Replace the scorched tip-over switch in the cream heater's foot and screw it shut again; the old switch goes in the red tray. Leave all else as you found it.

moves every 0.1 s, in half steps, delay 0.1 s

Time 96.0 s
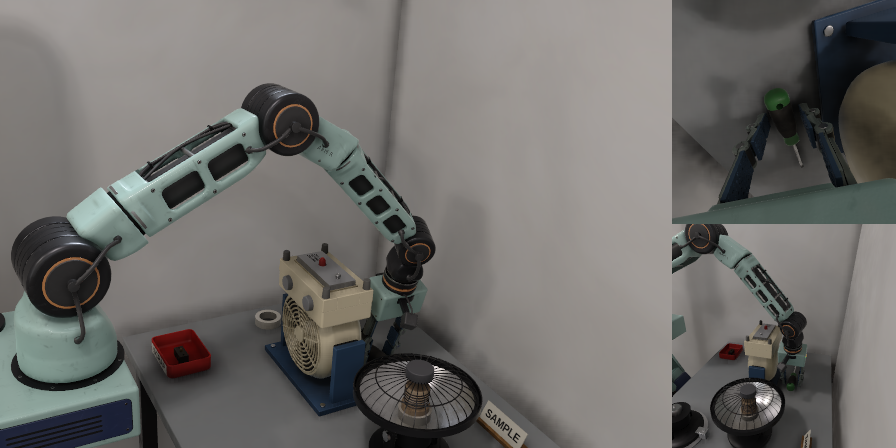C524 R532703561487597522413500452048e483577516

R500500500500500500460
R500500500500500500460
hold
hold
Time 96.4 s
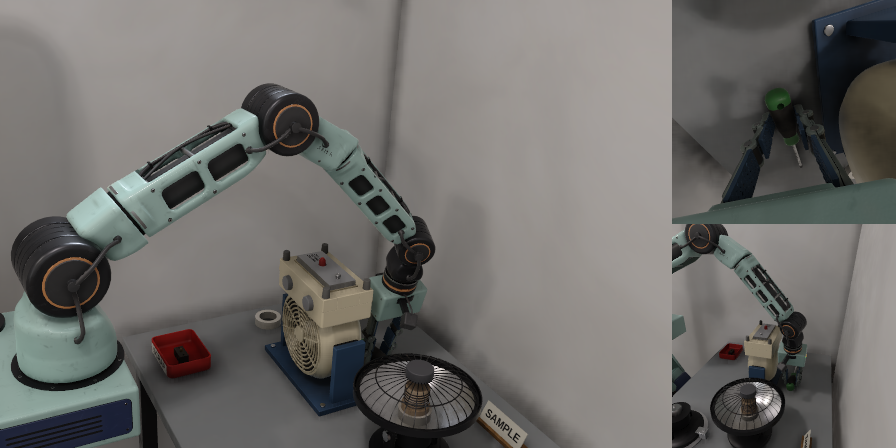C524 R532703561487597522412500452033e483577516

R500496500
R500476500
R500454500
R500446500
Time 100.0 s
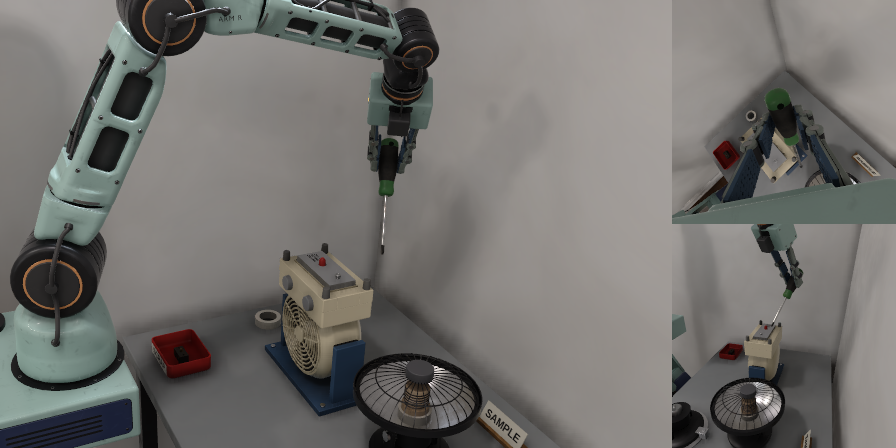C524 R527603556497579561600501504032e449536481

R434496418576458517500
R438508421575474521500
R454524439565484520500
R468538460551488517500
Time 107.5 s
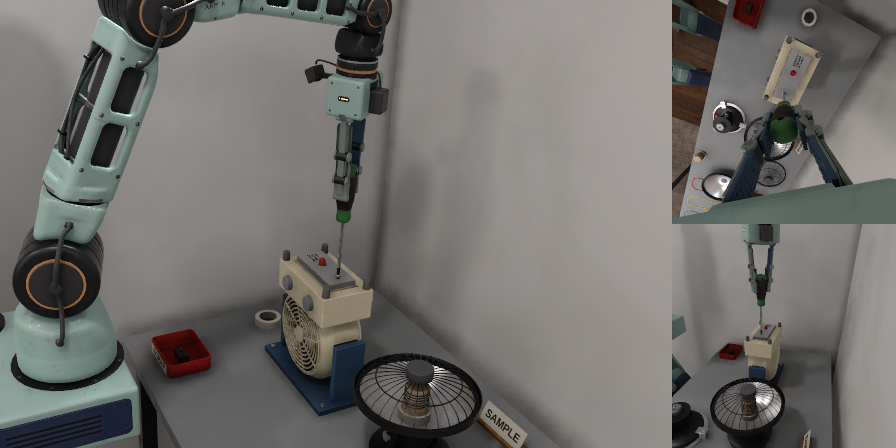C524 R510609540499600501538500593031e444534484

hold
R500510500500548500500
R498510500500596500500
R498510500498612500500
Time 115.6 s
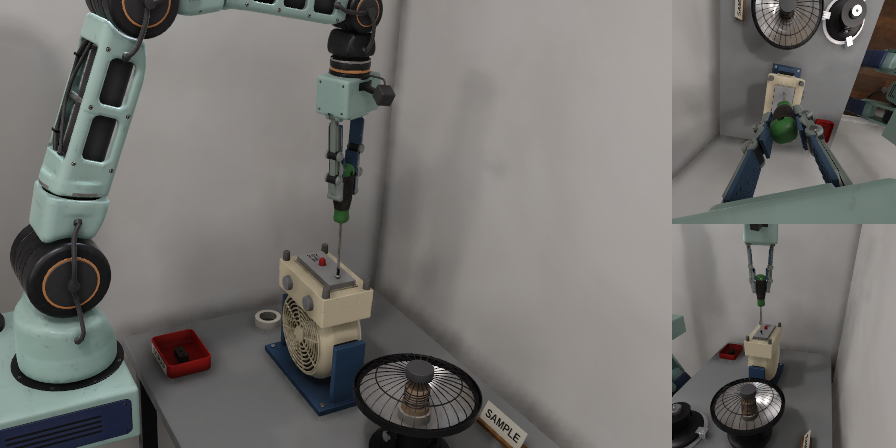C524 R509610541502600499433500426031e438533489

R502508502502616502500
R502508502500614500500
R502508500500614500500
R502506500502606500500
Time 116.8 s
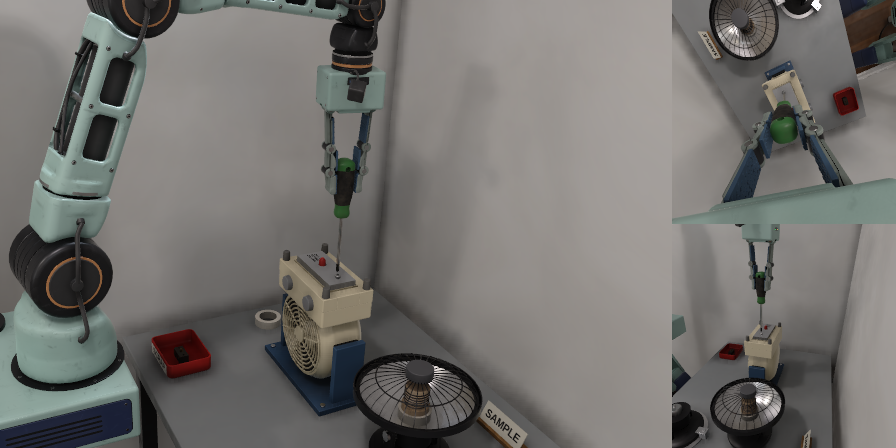C524 R509608542501600499406500466031e438533491

R498500500500384500500
R498498498500388500500
R499498496500388500500
R499500496500386502500
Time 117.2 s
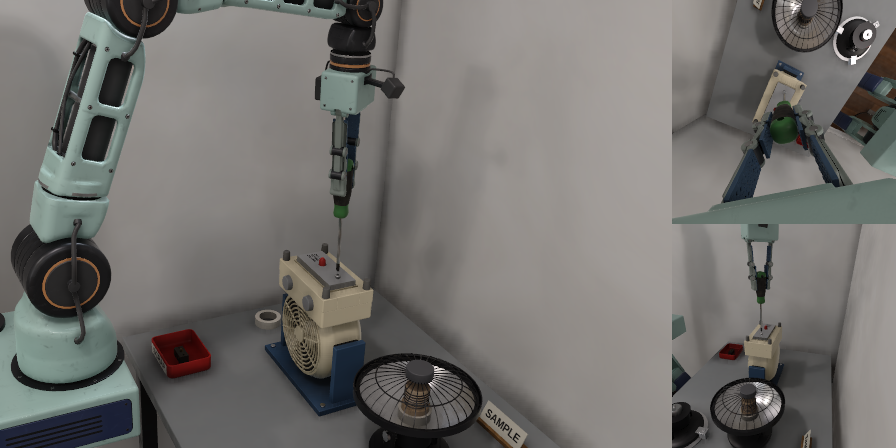C524 R509608541502600500475500403031e438533489

R498500498500386502500
R500500498500384500500
R500500498500386500500
R501500496500386500500
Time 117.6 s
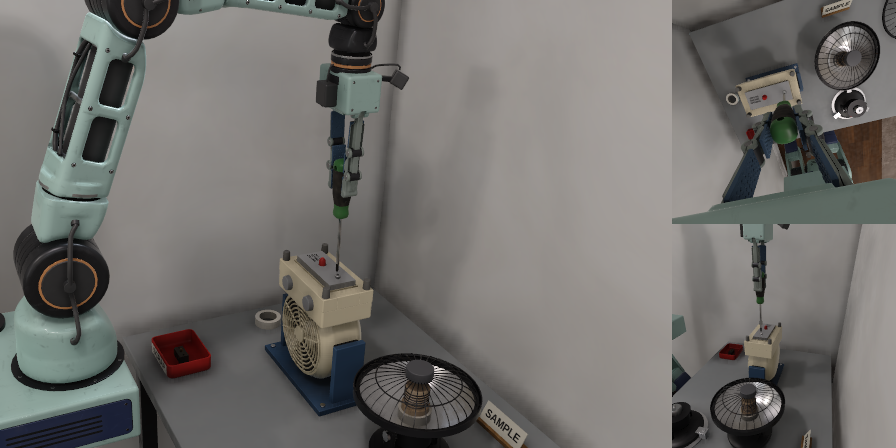C524 R509608541501600501558500419031e438533487

R503500497500388500500
R502500498500386500500
R502500498500386500500
R502500498500386500500e511500488
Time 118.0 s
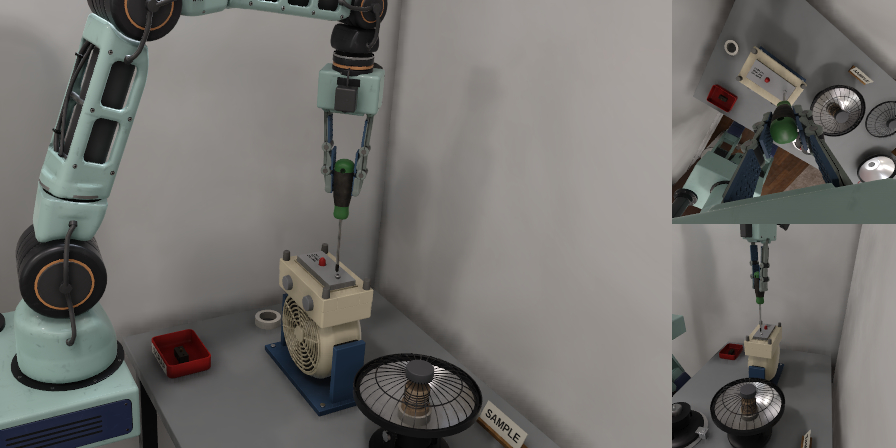C524 R509608540500600501598500481031e439533486

R502498500500386500500
R504498501502386500500
R503500503502386500500
R504500501500396498500
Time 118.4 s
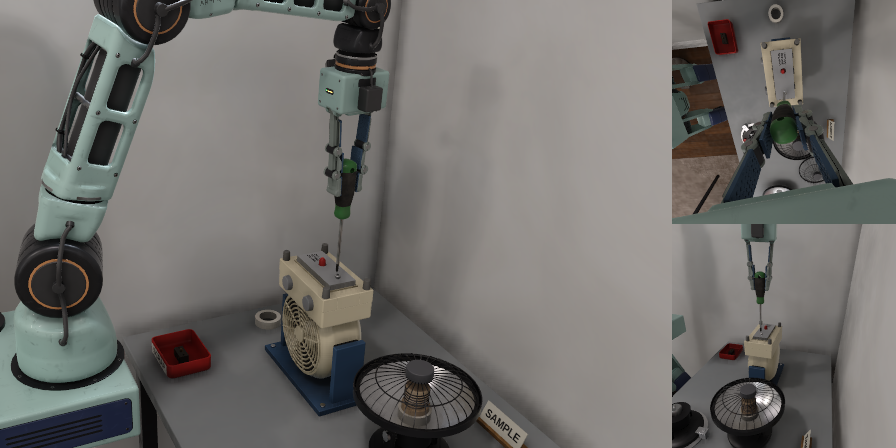C524 R510608540499600501571500570031e442533485

R502500500500434498500
R498500502500478500500
hold
hold
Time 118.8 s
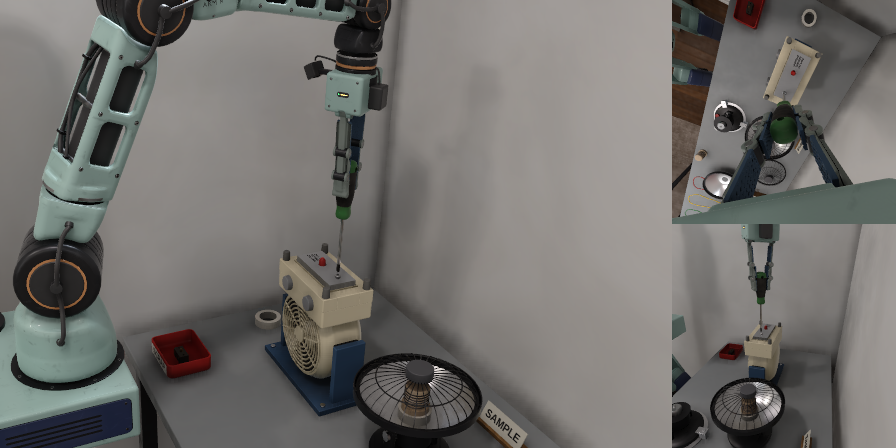C524 R510608540499600500538500593031e443534484

R502504500
R502508498
R502514498
R500514500500508500500
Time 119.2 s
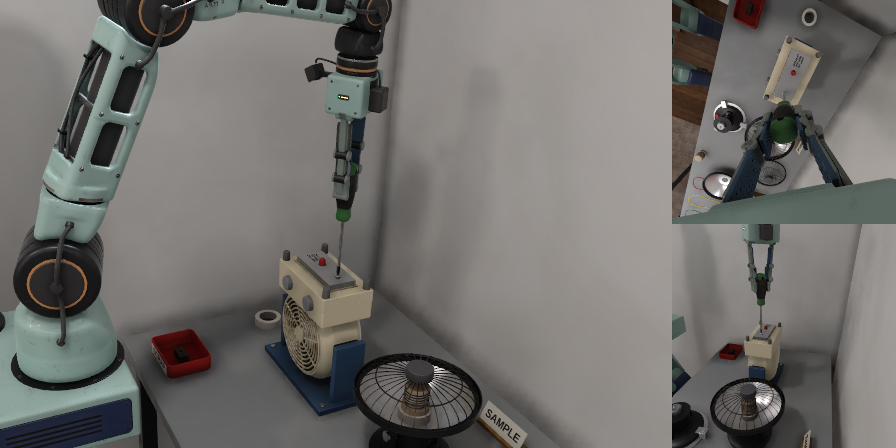C524 R510609540499600500538500593031e443534484

R498510500500548500500
R497508497500590500500
R496508499500610500500
R496508499500616502500
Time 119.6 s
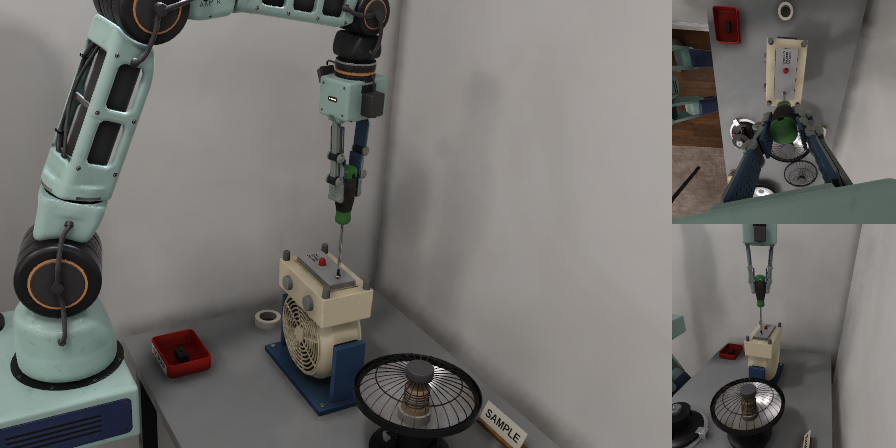C524 R510610540500600501575499567031e442533484

R496508501500616502500
R496508501500616502500
R496508501500614502500
R496508501500616502500
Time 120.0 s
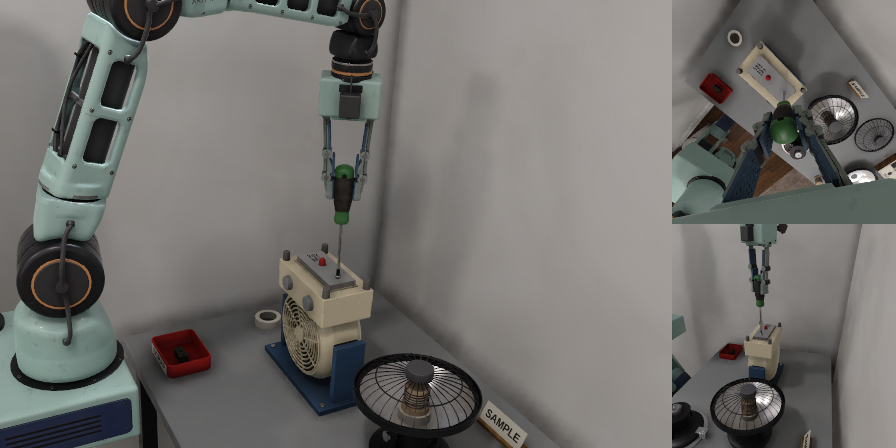C524 R509610540501600501600499497031e440533485

R497508503500616502500
R497508503500616502500
R497508503500616502500
R499508504500616502500
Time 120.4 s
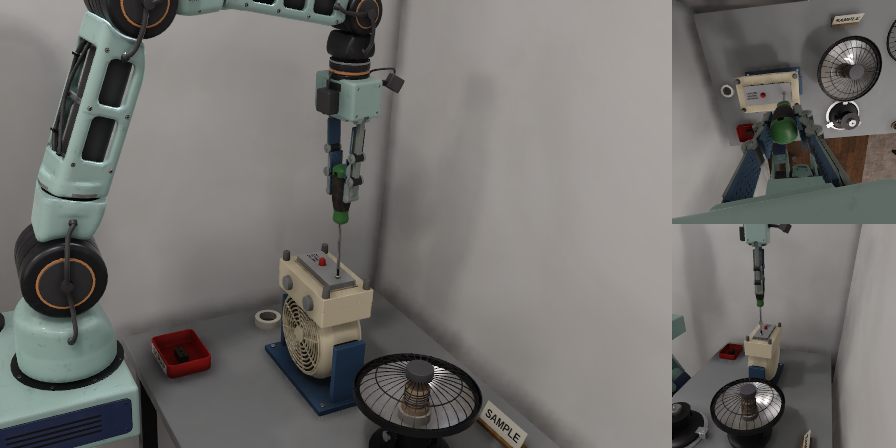C524 R509610541502600501553499415031e438533487

R499508504502614502500
R499508504502616502500
R499508504500614502500
R501508504500612502500
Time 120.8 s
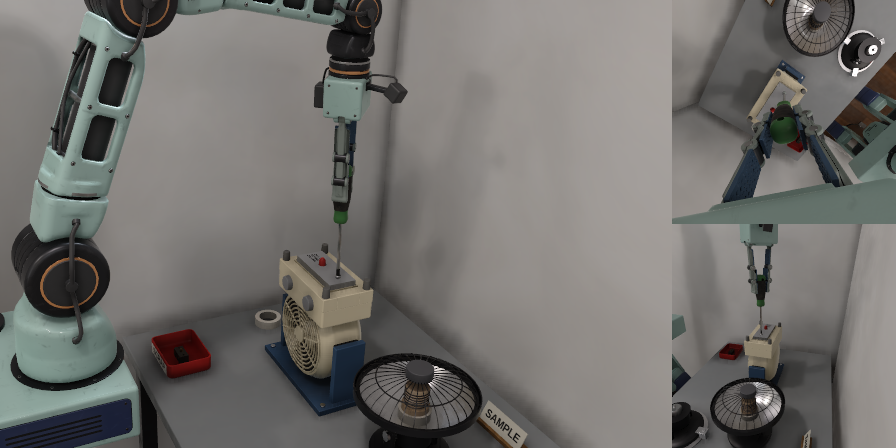C524 R509610541502600500469500405031e438533488

R502508502502614502500
R502508502502616500500
R502508502500614500500
R503508503500612502500
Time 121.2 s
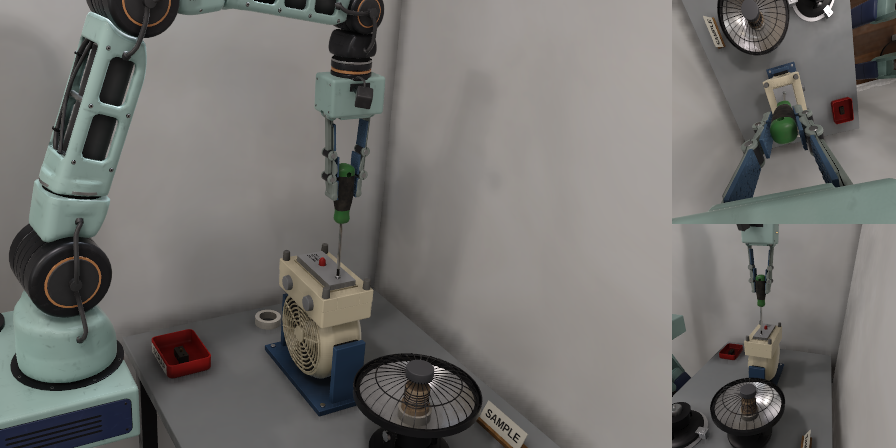C524 R509610541501600499412501452031e438533490

R504508501502614502500
R502506498502608500500
R500496500500568500500
R500484502500516500500
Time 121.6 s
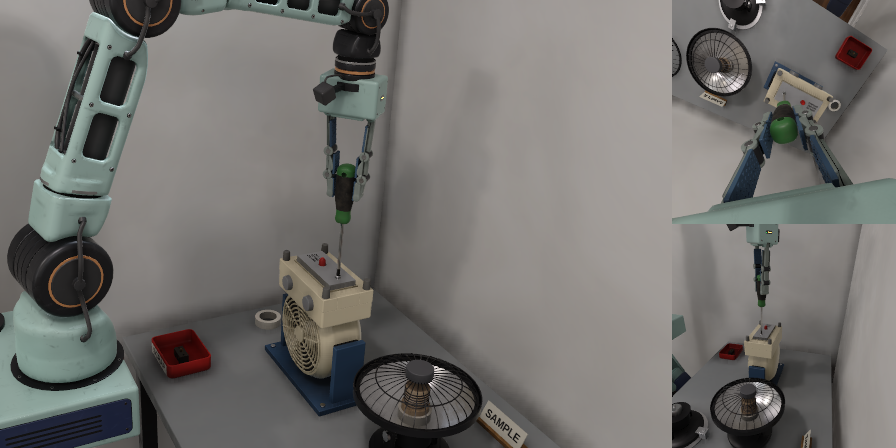C524 R510610541500600499408500538031e438534492

R498484502500456500500
R496492501500410500500
R498500502500390500500
R498500502500386500500
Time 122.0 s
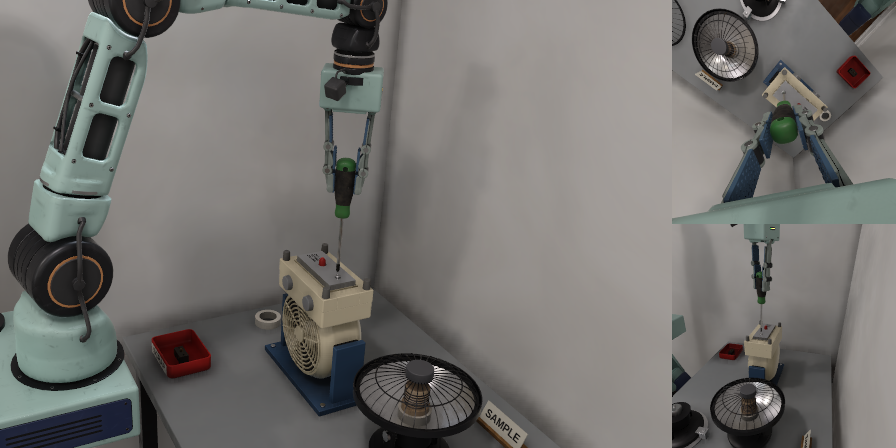C524 R510608542500600499400500508031e438533491

R496500499500386500500
R496500499500388500500
R498500498500388500500
R499498496500388500500
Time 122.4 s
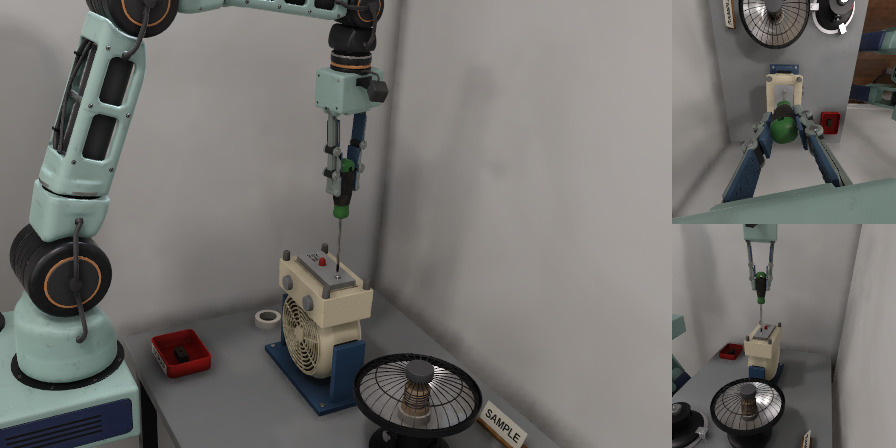C524 R509608542501600499437500423031e438533490

R497498495500386500500
R497500497500384500500
R498500498500384500500
R501500496500386500500
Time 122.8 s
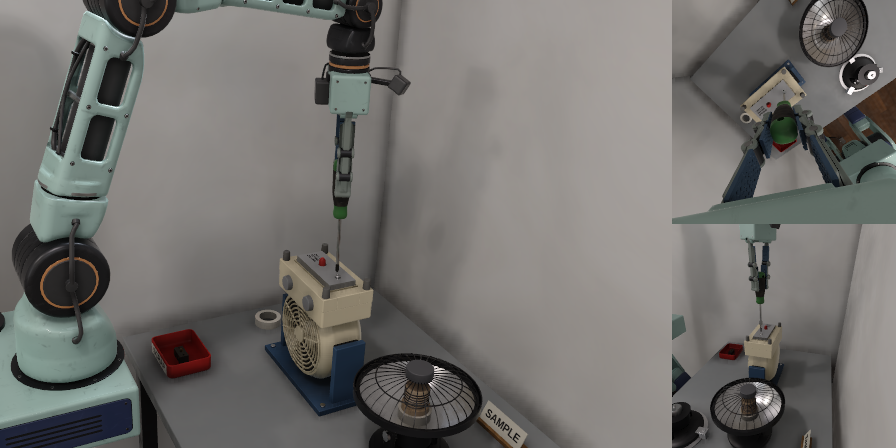C524 R508608541501600500519500402031e437533488

R501500496500388500500
R502500498500386500500
R502500498500386500500
R502500498500388500500
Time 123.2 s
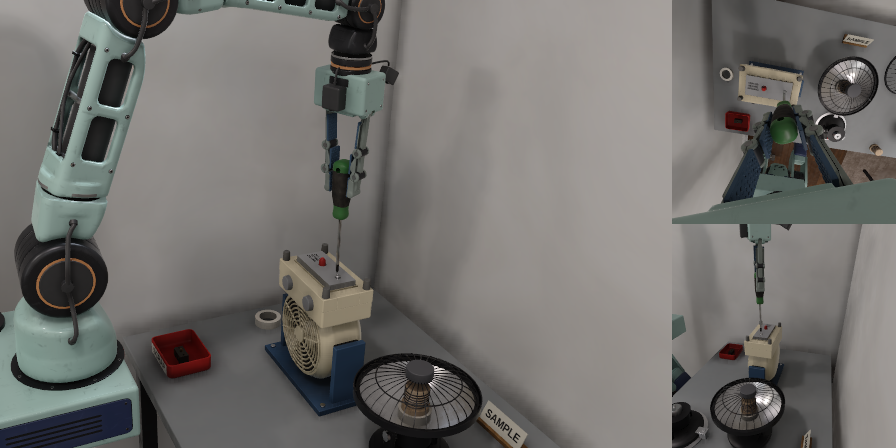C524 R509608540500600501587500451031e438533487

R502500498500388500500
R504500499500386500500
R504498501500384498500
R504498501500388498500e512504490
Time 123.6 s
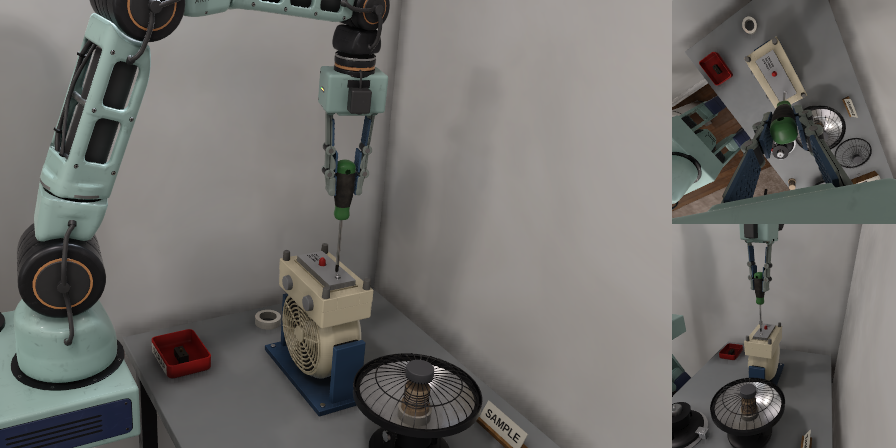C524 R510608540499600501594501534031e440533486

R502500500500386500500
R504500501500396500500
R502500502500434500500
R500500500500478500500
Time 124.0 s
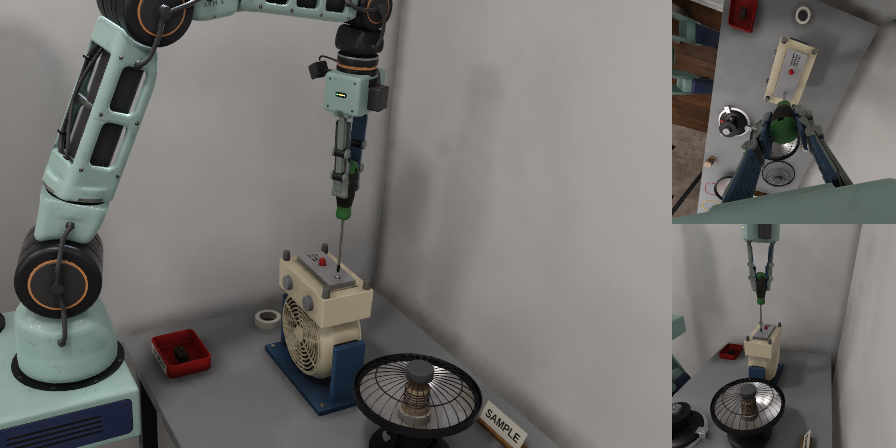C524 R510608540499600500542500591031e443534484

hold
hold
R498504500
R498508502
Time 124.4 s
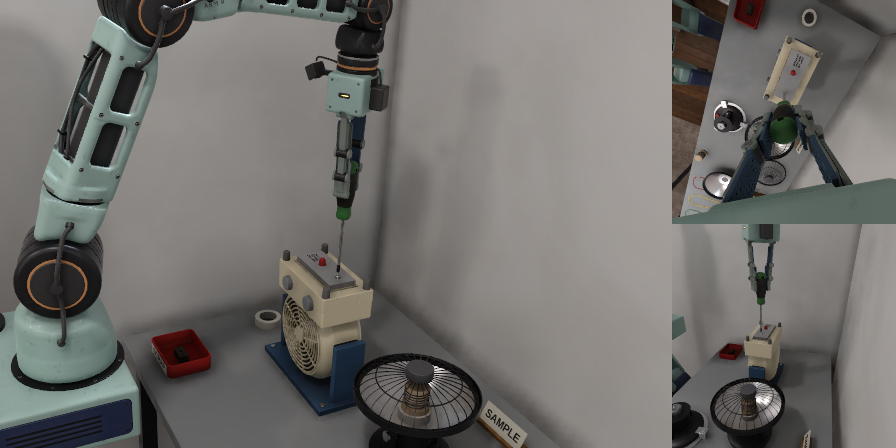C524 R510608540499600500538500593031e443534484

R500512502
R502514500500508500500
R500510498500548500500
R497508497500590500500
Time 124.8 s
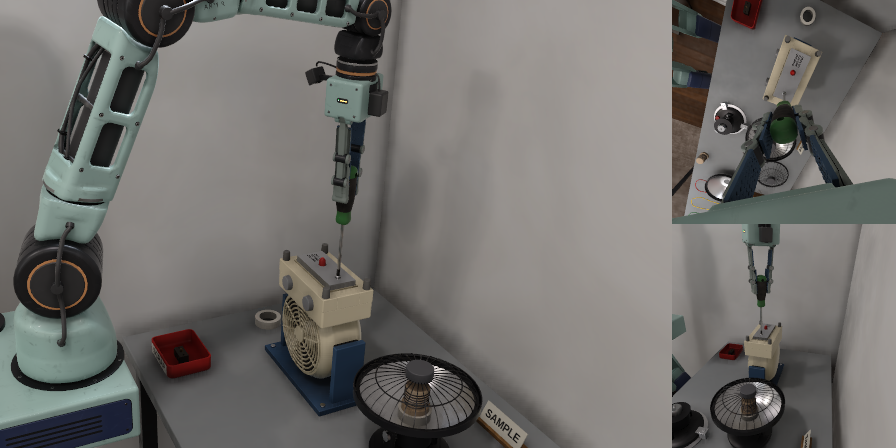C524 R510610540499600500545500589031e443534484

R497508497500610500500
R497508497500616502500
R498508500500614502500
R496508501500616502500
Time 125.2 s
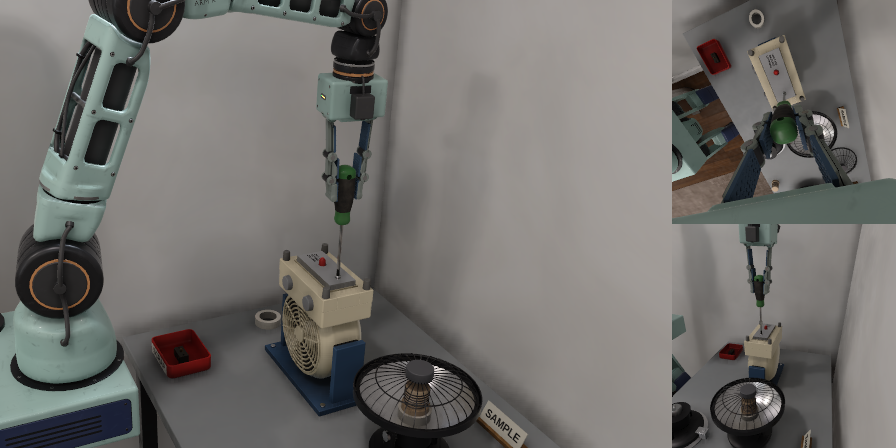C524 R510610540500600502596499529031e441533485

R496508501500616502500
R496508501500614502500
R498508502500614502500
R497508503500616502500
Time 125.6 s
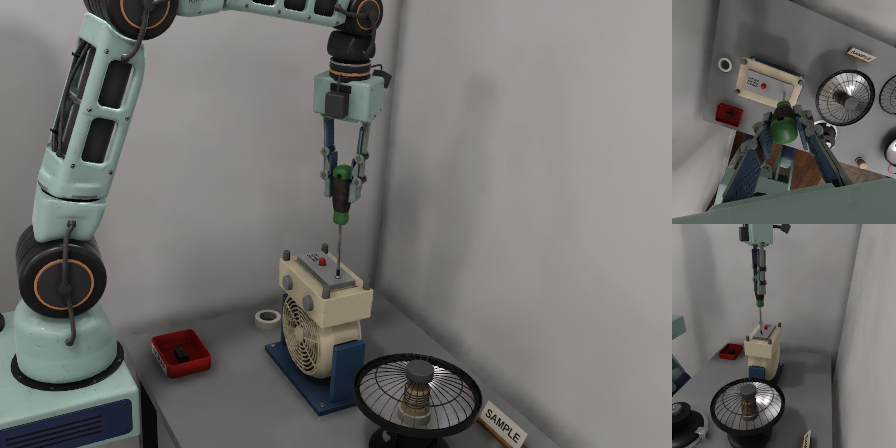C524 R509610540501600501590499456031e438533486

R497508503499616504500
R499508504501618504500
R499508504502616502500
R499508504500614502500
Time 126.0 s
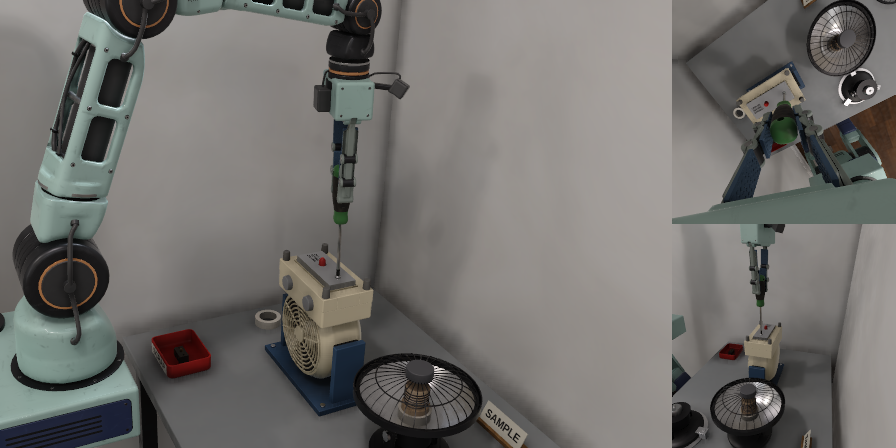C524 R509610541502600500513500401031e438533487

R499508504500616502500
R502508502502616502500
R502508502502614502500
R503508503502616502500
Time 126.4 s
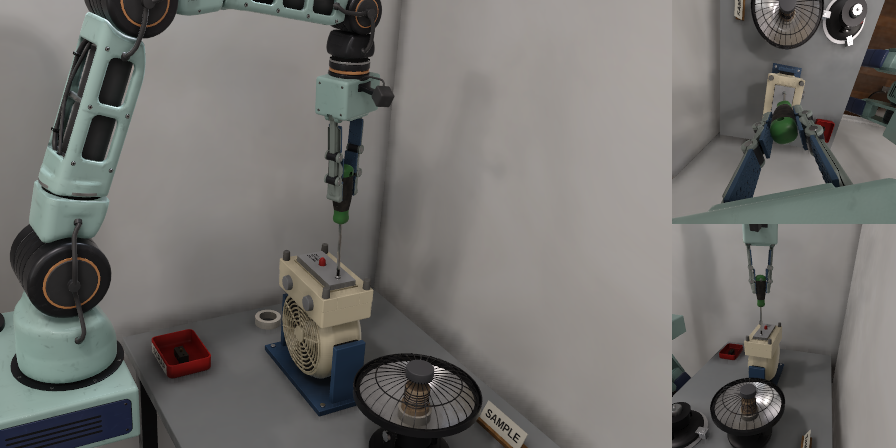C524 R509610541502600499442500419031e438533489

R502508502500614502500
R502508502502614502500
R502508500502616502500
R502506500502610502500
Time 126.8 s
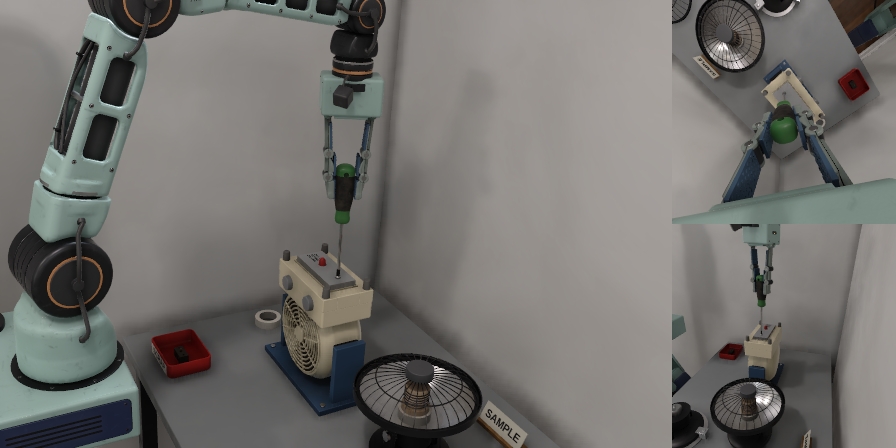C524 R510610542501600499400501503031e438534491

R502496500500568502500
R500486502500516500500
R498484502500456500500
R496492499500410500500
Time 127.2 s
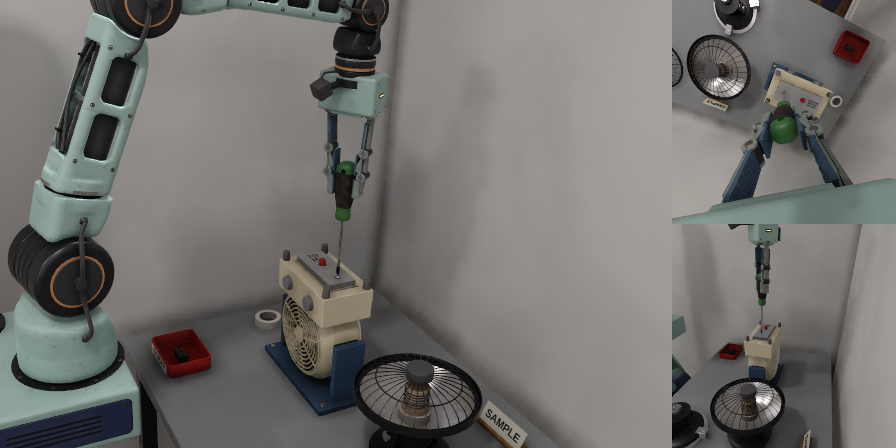C524 R510609542500600499406500535031e438534492

R498500500500392500500
R498500500500388500500
R496498499500386500500
R496498499500386500500
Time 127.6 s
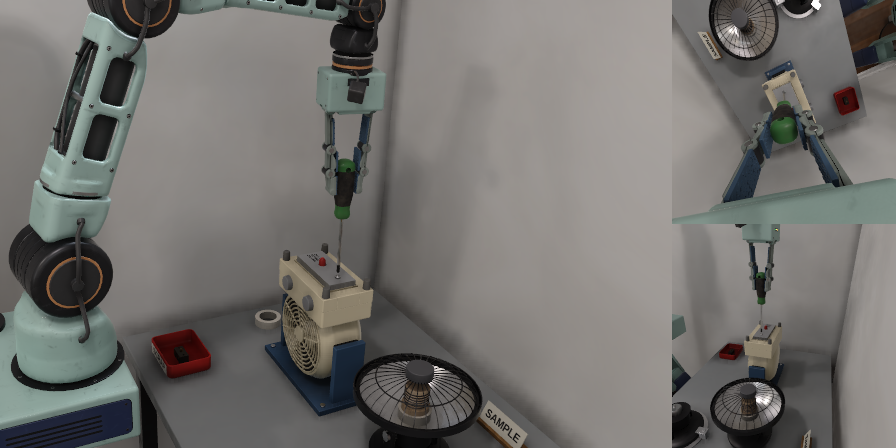C524 R509608542501600499410500456031e438534491

R497500497500384500500
R497500497500386500500
R497500497500388502500
R499500496500386502500
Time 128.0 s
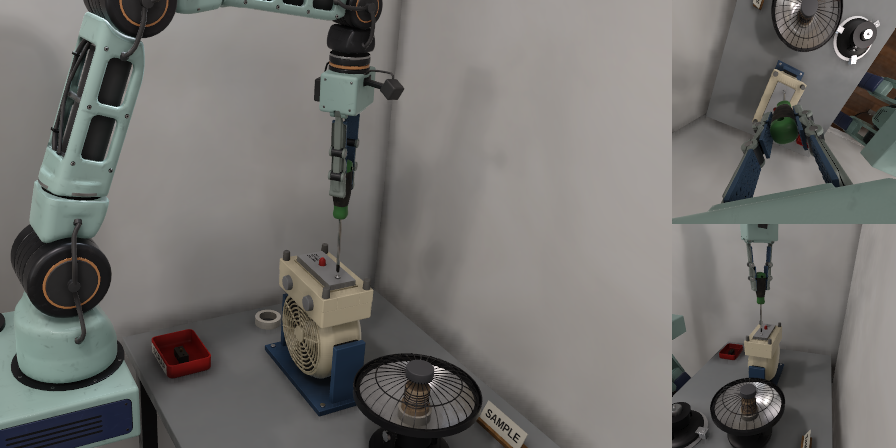C524 R509608541502600500465500406031e437533489

R501500496500386500500
R501500496500386500500
R501498496500386500500
R503500497500386500500
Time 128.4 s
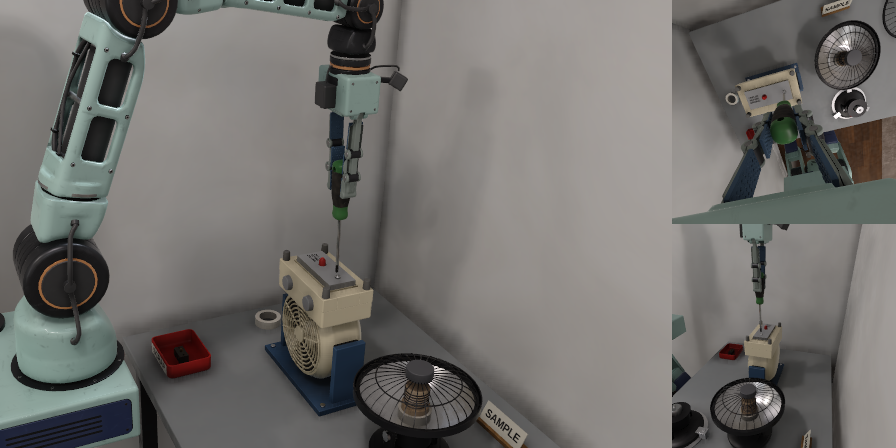C524 R508608541501600500548500412031e438533487

R502500498500386500500
R502500498500386500500
R504500499500386500500
R504500499500386500500
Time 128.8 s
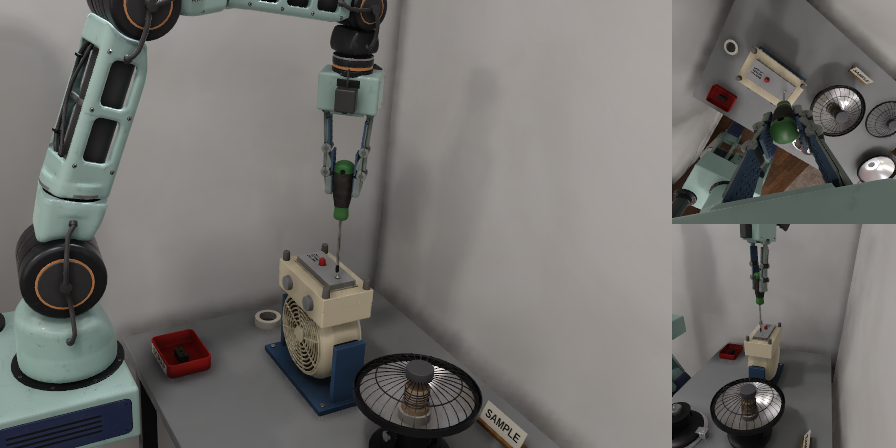C524 R509608540500600501598500481031e439533486

R504498499500386500500
R504498501500386500500
R502500502502386500500
R502500502502394500500e512502490
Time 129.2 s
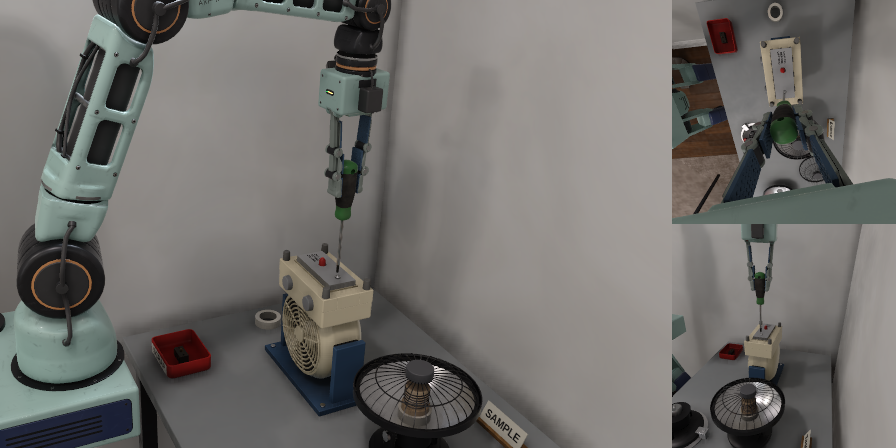C524 R510608540499600500571501571031e441534486

R502500500500436498500
R502500500500480498500
R500500502500496500500
R500498500
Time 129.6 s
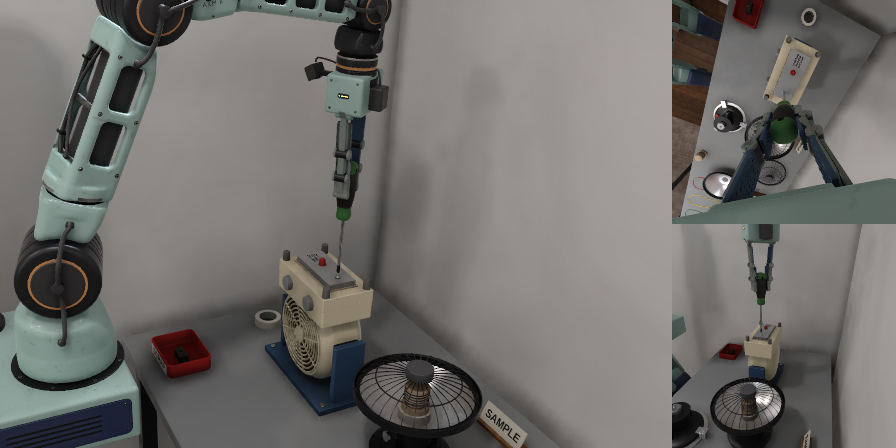C524 R510608540499600500538500592031e443534485

hold
hold
R500504500
R500510500
R500514500
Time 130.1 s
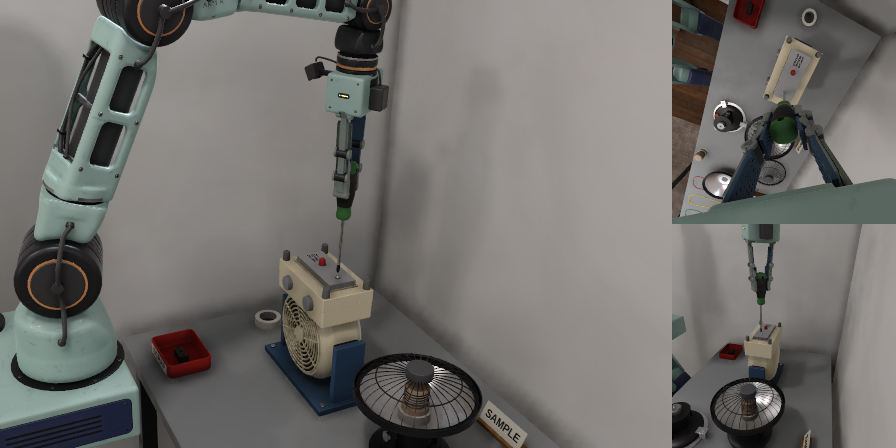C524 R510608540499600500538500593031e443534485

R500514498500508500500
R498510498500548500500
R497508497500590500500
R497508497500610502500
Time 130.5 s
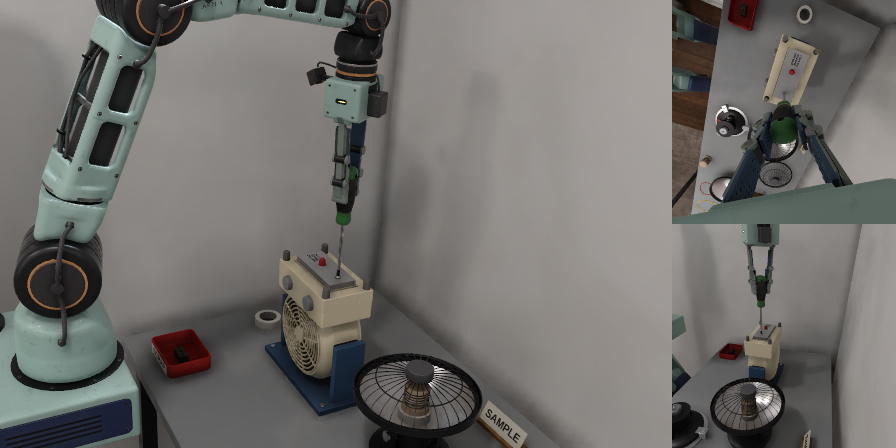C524 R510610540499600501544500590031e443534485

R496508499500616502500
R496508499500614502500
R494508501498614502500
R495508503500616502500
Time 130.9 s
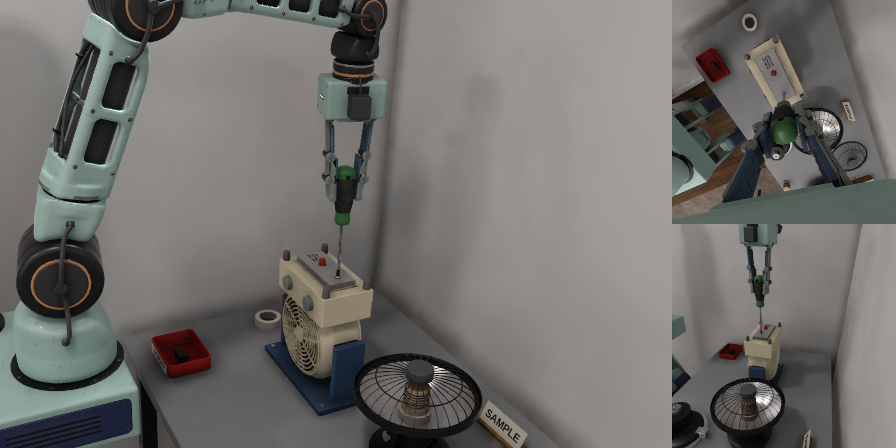C524 R510610540500600502598499519031e440533485

R496508501500614502500
R495508503500616502500
R497508503499614504500
R497508503499612504500
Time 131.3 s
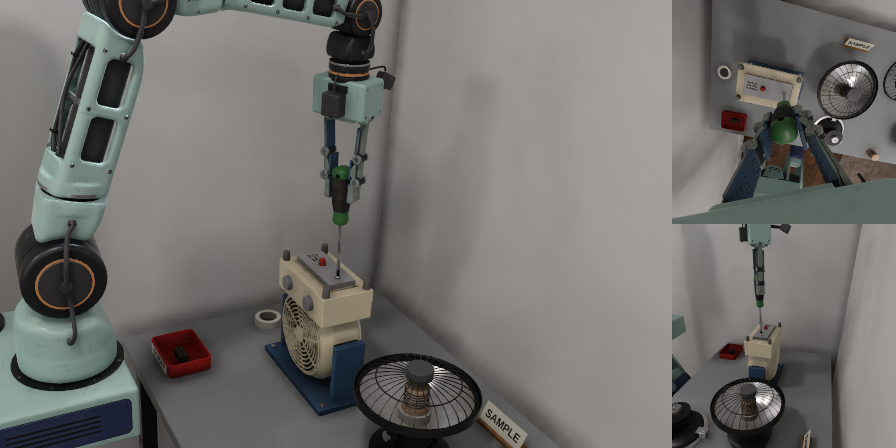C524 R509610540502600501577499436031e438533486

R499508504502614502500
R499508506500616502500
R499508506500616502500
R501508504502616502500
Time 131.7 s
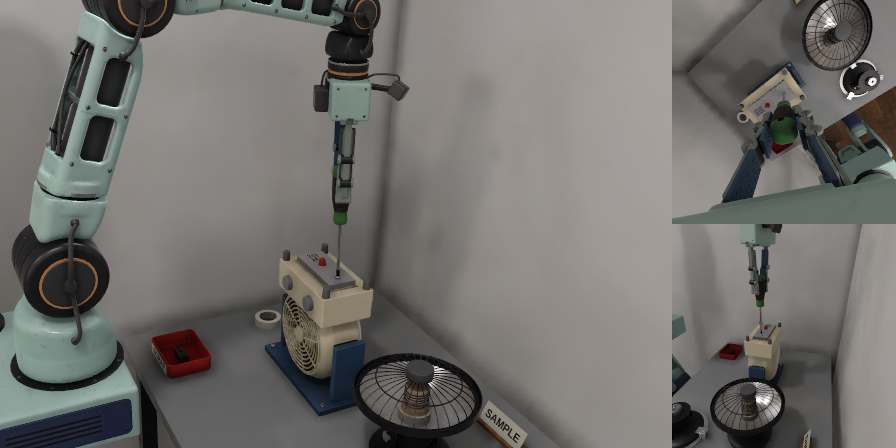C524 R509610541502600500502500400031e438533488

R502508502502612502500
R503508505502614502500
R501508504500614502500
R502508502500616500500
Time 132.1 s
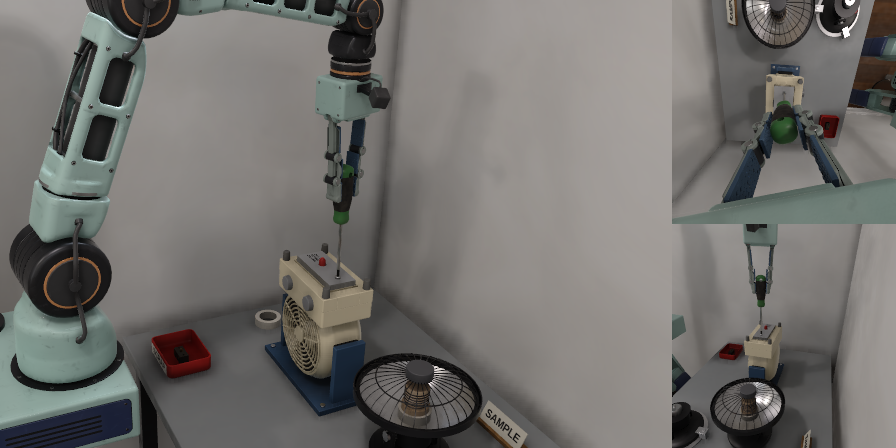C524 R509610542501600499425500433031e438533490

R504508501502614500500
R504508501502614502500
R504506501500606502500
R502496502500568500500
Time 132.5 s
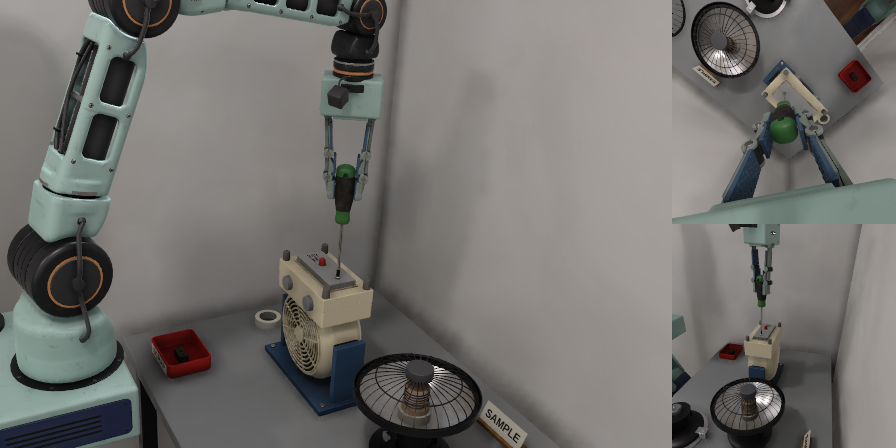C524 R510611542500600499401500513031e438534492

R500486500500518500500
R498484502502458500500
R496492501500410500500
R496498501500390500500
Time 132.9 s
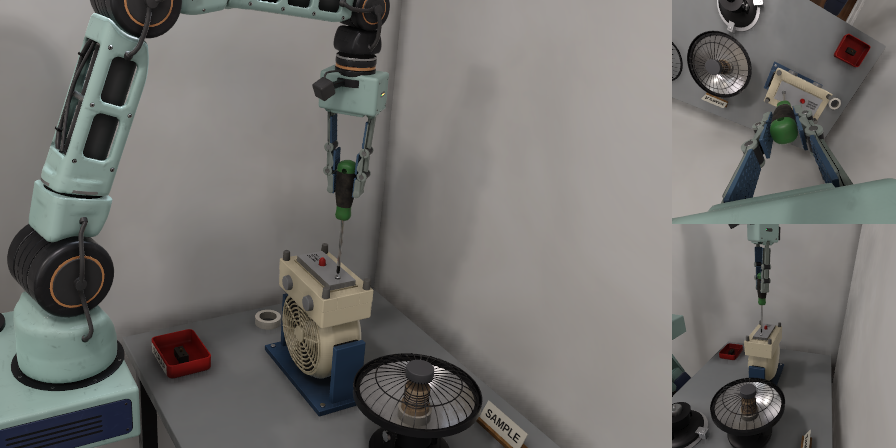C524 R510609542500600499407500536031e438534492

R496500501500388500500
R496500499500384500500
R497500497500386500500
R497500497500388500500
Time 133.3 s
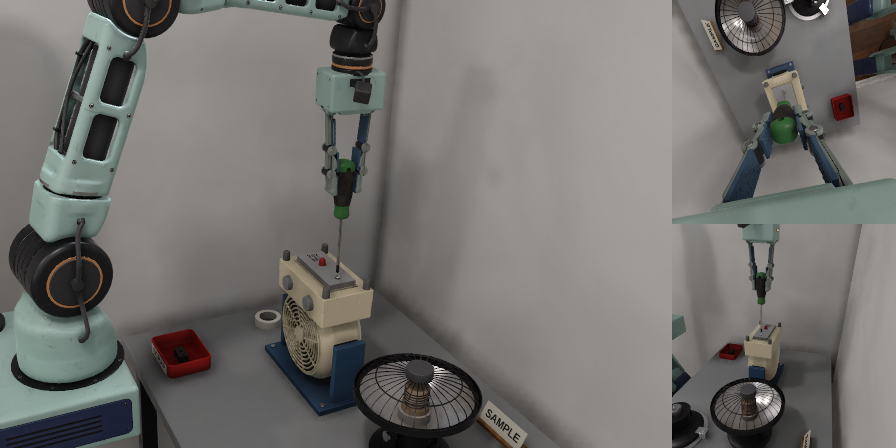C524 R509608542501600499416500446031e438533491

R497500497500386500500
R497498495500386500500
R499498496500386500500
R501500496500386500500
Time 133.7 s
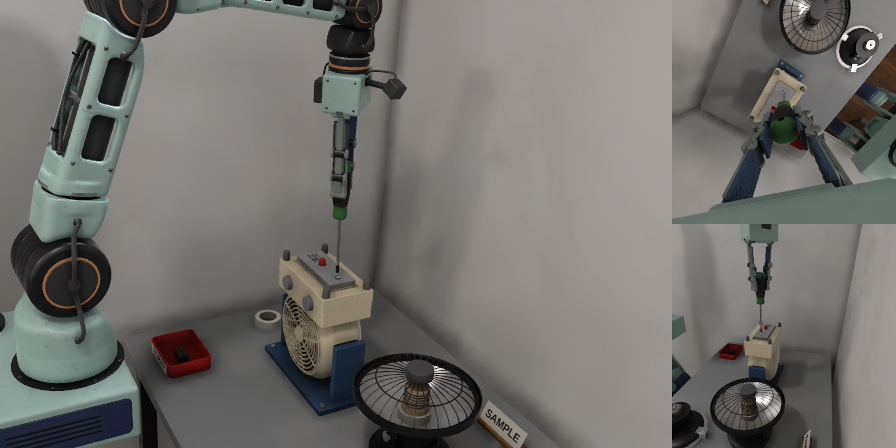C524 R508608541501600500475500403031e437533488

R501500496500386500500
R501500496500386500500
R501500496500386500500
R502500498500388500500
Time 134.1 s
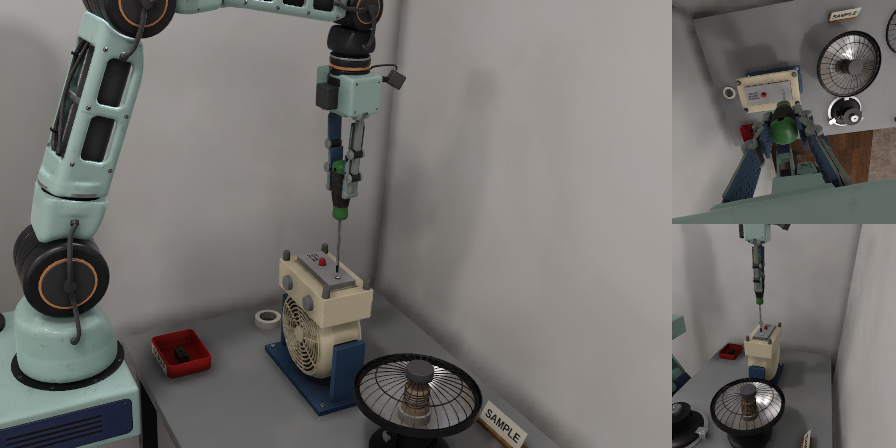C524 R509608540501600501567500426031e438533487

R504500499500386500500
R504500499500388500500
R504500499500386500500
R504498499500386500500
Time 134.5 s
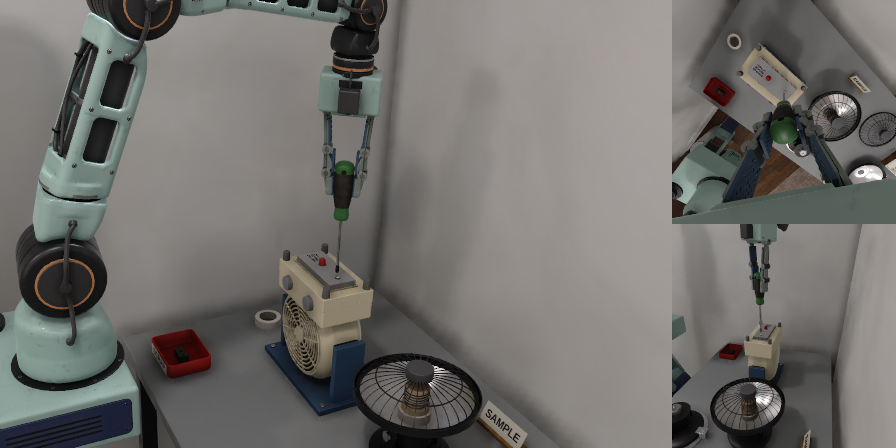C524 R509608540500600501600500491031e439533486

R504500501500386500500
R504500501500386498500
R503500503500396498500e512502490
R502498502500434500500
